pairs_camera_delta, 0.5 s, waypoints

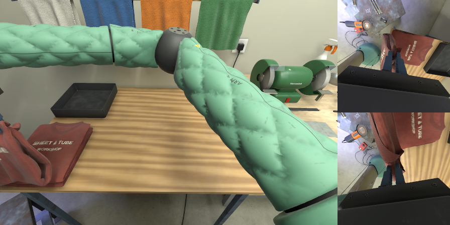R -462 37 418, 0 75 66, 1 -66 75, 10. L -668 37 417, -1 75 67, 1 -67 75, 10. Base. Head 0 41. Camera 1434, 1 -75 -66

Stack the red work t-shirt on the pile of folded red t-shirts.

R: position x=-3 y=+2 z=-1 rotation rx=+0.0 ry=-1.2 rz=-0.5 grip=-4 | L: position x=-4 y=+4 z=-2 rotation rx=+0.0 ry=-1.0 rz=-0.9 grip=-4 | base forward=+0 left=+0 turn_left=+0.0 | head pan=+0.2 tilt=+0.1
